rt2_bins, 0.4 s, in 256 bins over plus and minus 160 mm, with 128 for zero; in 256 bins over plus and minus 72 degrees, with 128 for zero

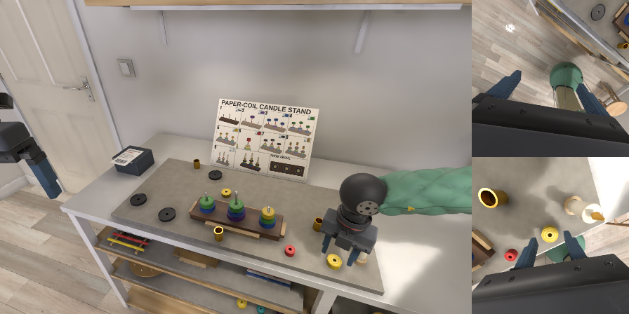R 476 -279 62, 0 0 -100, -60 -80 1, 52. L 448 363 326, 0 0 -100, 0 -100 0, 110. Camera 148 -3 586, 83 -3 -55, -4 -100 0

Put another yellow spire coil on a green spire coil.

0 127 129 118 128 128 128 135 127 128 128 128 128 128 0
